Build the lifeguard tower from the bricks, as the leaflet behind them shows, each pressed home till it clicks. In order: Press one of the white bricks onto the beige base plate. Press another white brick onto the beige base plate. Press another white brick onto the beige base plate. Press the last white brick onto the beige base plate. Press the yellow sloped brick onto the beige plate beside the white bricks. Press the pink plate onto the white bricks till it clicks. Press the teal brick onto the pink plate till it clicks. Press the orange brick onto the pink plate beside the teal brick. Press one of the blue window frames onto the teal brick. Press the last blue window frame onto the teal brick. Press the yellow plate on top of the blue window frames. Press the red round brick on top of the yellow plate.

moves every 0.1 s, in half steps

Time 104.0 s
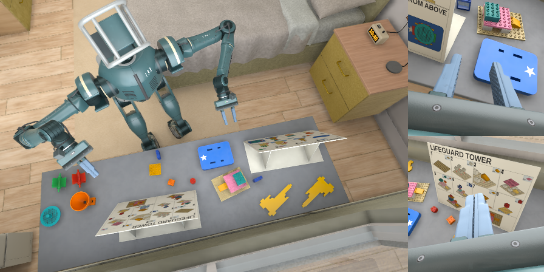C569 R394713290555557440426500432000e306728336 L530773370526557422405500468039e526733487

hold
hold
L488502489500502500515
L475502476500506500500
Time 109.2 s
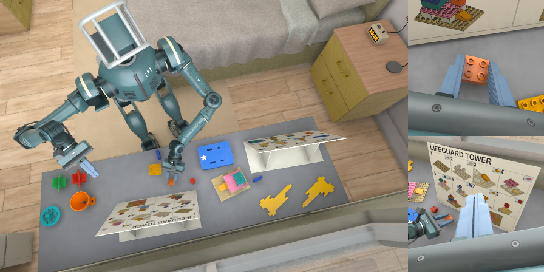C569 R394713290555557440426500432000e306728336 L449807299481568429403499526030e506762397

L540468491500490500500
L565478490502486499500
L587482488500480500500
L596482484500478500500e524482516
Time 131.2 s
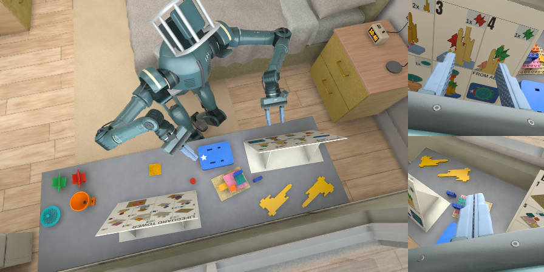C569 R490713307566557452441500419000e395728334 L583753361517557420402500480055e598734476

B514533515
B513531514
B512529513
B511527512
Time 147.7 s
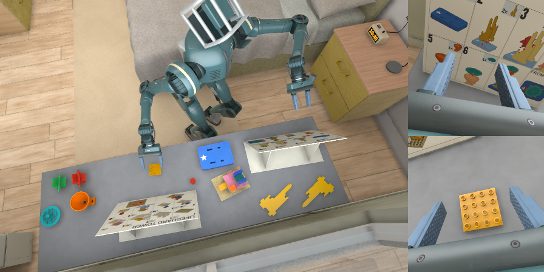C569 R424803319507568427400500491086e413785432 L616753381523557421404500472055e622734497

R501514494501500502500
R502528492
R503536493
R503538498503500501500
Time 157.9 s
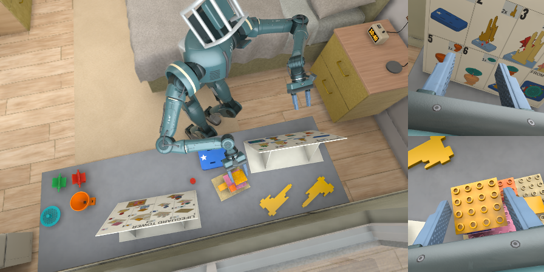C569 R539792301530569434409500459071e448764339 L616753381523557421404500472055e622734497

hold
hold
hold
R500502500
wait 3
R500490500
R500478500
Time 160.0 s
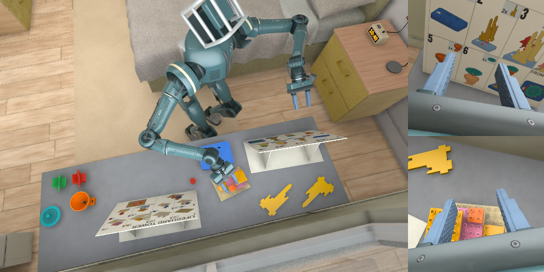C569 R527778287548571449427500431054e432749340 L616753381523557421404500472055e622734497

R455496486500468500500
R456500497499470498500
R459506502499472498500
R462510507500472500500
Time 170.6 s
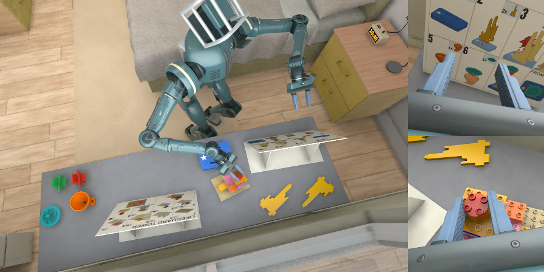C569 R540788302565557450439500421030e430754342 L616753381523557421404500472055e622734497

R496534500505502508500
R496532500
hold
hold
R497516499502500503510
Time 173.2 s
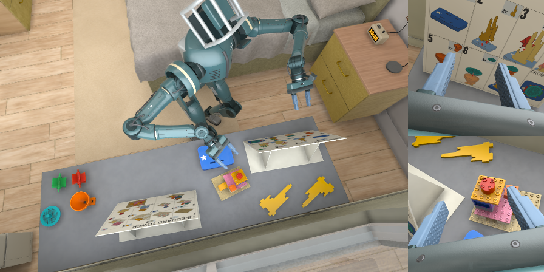C569 R528768318565557450439500421079e417735347 L616753381523557421404500472055e622734497

hold
hold
hold
hold
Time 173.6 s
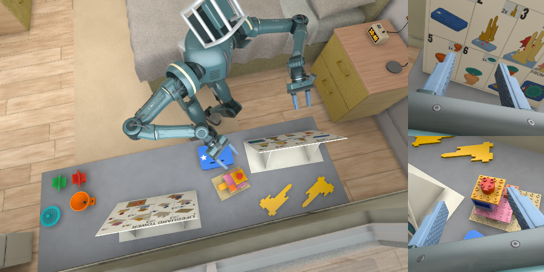C569 R528768318565557450439500421079e417735347 L616753381523557421404500472055e622734497

hold
hold
hold
hold
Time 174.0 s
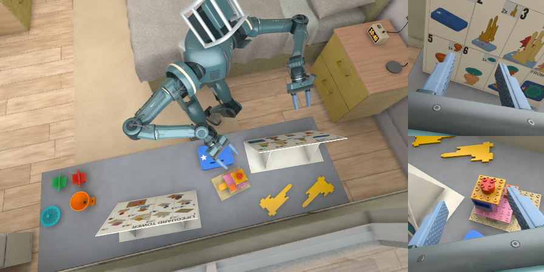C569 R528768318565557450439500421079e417735347 L616753381523557421404500472055e622734497

done
